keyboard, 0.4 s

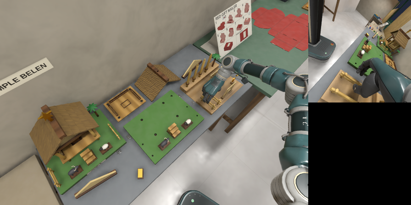R 296 809 504, 0 100 0, -75 0 -66, 33, tips 15 23 124, 24 71 125, 7 70 126, -10 40 66, -22 39 60. Base. Camera 897, -2 86 51, 100 2 0

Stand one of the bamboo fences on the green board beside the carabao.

> f22 x16 thumb 0 3 0 index 0 -5 0 middle 0 -6 0
